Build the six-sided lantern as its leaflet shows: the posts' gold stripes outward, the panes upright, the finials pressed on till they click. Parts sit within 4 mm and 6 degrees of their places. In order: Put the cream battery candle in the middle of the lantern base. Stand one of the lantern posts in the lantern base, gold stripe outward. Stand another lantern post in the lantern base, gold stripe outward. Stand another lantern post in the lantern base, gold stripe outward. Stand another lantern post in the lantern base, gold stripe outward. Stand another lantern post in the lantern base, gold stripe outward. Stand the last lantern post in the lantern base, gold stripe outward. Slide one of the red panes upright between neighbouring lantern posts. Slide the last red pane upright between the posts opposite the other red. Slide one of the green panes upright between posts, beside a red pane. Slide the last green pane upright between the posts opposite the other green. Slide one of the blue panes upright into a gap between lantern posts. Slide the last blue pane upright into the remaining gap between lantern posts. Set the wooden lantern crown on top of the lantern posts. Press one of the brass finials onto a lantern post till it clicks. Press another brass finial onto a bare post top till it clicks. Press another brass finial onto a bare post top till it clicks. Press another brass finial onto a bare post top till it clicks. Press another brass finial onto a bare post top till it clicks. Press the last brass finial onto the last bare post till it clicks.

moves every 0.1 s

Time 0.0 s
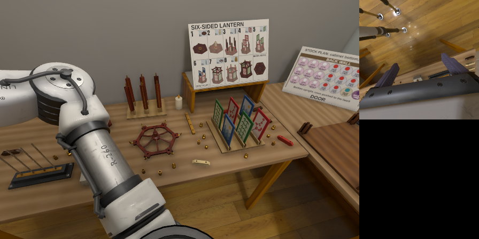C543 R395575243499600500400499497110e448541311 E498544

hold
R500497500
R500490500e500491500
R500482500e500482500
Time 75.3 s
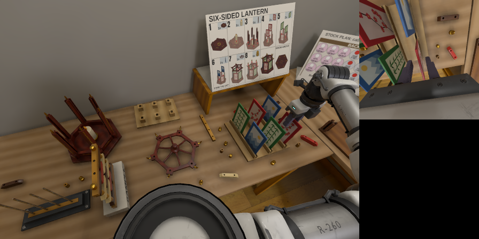C552 R613633349500600501595500531033e589575262 E500552

hold
R500500500500500500467
hold
hold
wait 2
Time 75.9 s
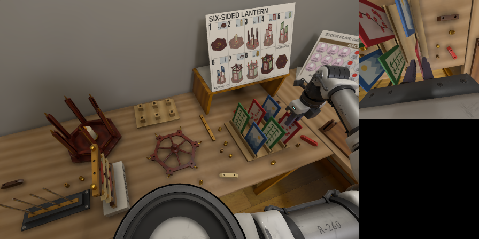C552 R613633349500600501595500531009e589575262 E500552

hold
hold
hold
R500494500
R500483500e500495500
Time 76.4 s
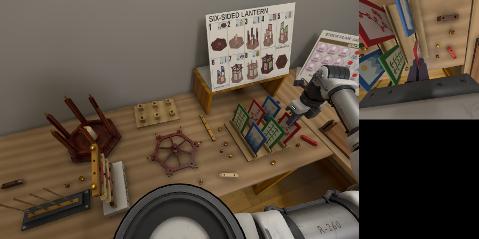C552 R613633349500600501595500531003e589575262 E500552

R500473500
R501466500
R500458500
R499448501
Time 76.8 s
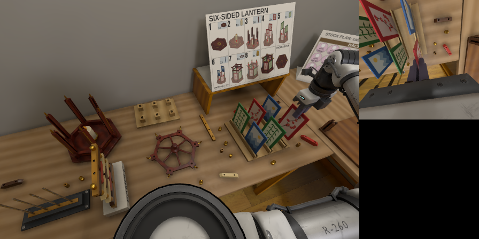C552 R613619349500600501595500531003e589568262 E500552

R493441501500499500500
R485438502500497500500
R473443503500495500500e493463502
R460452504499493500500e492464501
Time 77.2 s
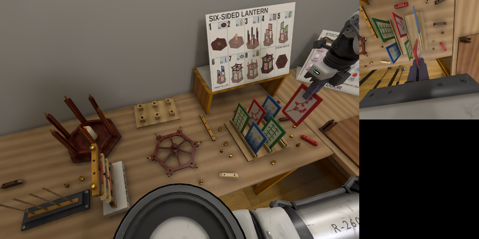C552 R607594350500600501594499535003e587554264 E500552

R449464504499491500500e493473501
R441476506500489500500
R437486507500488501500
R435492506500488501500
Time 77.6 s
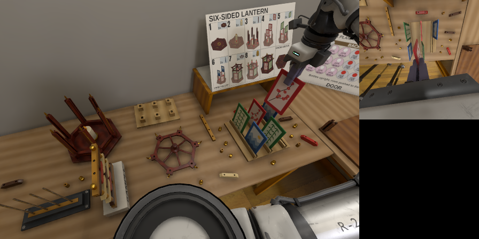C552 R584582352501600501587499549003e584546265 E500552

R434496506500488501500
R434497506500488501500
R434496507500488501500
R434496507500488500500
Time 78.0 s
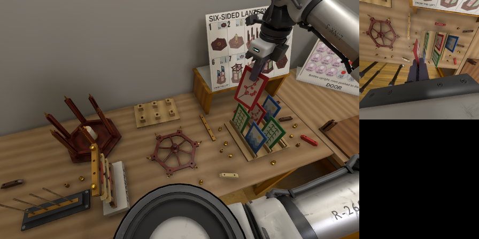C552 R556581355501600501578499563003e582543271 E500552

R434497506499488500500
R434497506500488501500
R434496506500488501500
R435496506500488501500
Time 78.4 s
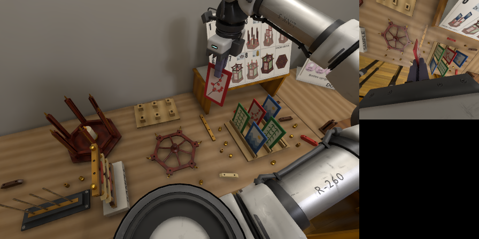C552 R528579358500600500565499576003e576540284 E500552

R434496507500488500500e477500540
R434496507500488500500e473501542
R434496506500488500500
R435496506500488501500
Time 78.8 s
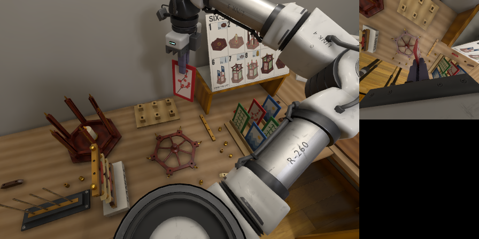C552 R501578361501600500551500586003e564539301 E500552

R435496506500488501500
R435496506500489500500
R435496506500488500500
R435496506501488501500
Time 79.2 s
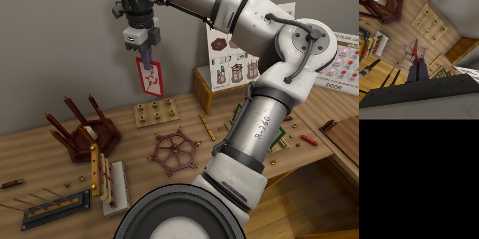C552 R473576364501600500535500594003e546537316 E500552

R435497506501488501500
R434496506501488500500
R434496507500488500500
R434496507500488501500
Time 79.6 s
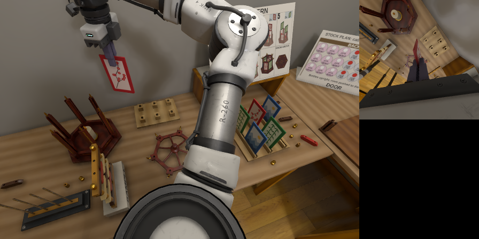C552 R445574367500600500518500598003e523536327 E500552

R435497506501488501500
R435498506501488500500
R436500506501489500500
R439503506501489500500
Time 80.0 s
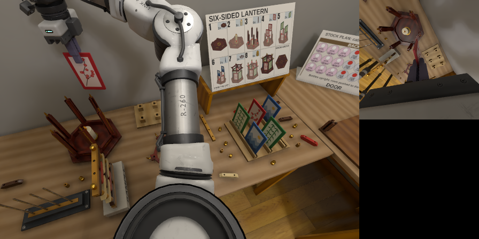C552 R418573370500600500501500600003e496538331 E500552

R447508506501490501500
R458513505501492501500
R472517504500495500500
R487517503500498500500
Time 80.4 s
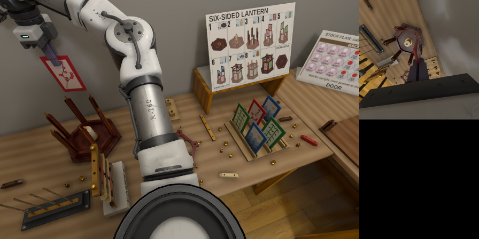C552 R400578372500600500489500599003e476542329 E500552

R496513501
hold
hold
hold
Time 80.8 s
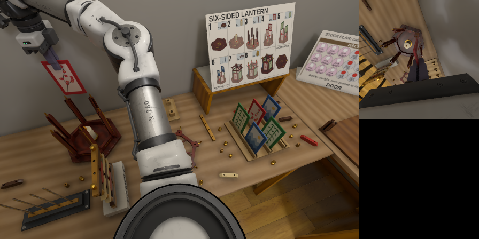C552 R398582372500600500489500599003e476544330 E500552

R500505500500499500500
R501511500
R501514501
R500513500
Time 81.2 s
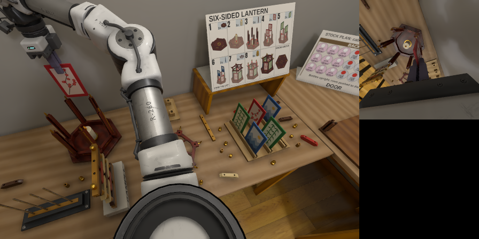C552 R399586372500600500488500599003e477545330 E500552

R500512500
R500509500
R501505500
hold
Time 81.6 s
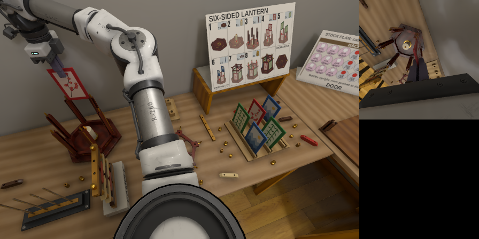C552 R399589372500600500488500599003e477547331 E500552

R500500500
hold
R500501500
R500509500
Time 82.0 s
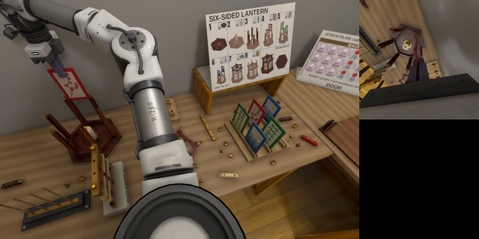C552 R399590372500600500488500599003e478547331 E500552

R500519500
R500528500
R500533500
R500535500
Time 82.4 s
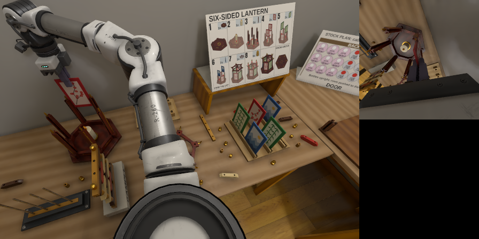C552 R399602372500600500488500599003e479552333 E500552

R500536500
R500536500
R500535500
R500533500
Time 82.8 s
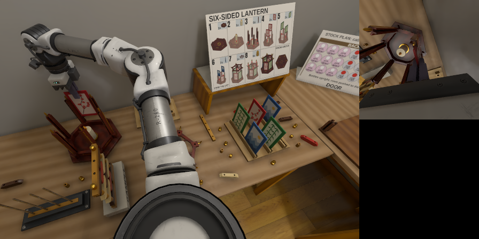C552 R399617372500600500488500599003e481559335 E500552

R500530500
R500523500
R500516500
R500508500
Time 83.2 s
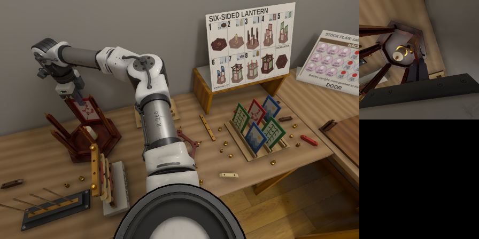C552 R399626372500600500488500599003e481564335 E500552

hold
hold
R500501500500500500527
hold
hold
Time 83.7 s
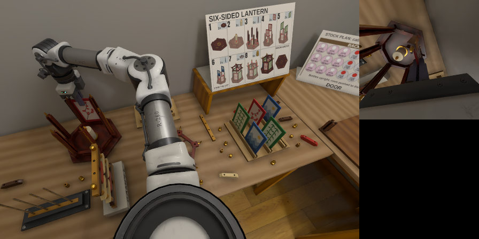C552 R399626372499600500488500599003e481564336 E500552

hold
hold
hold
R500500500
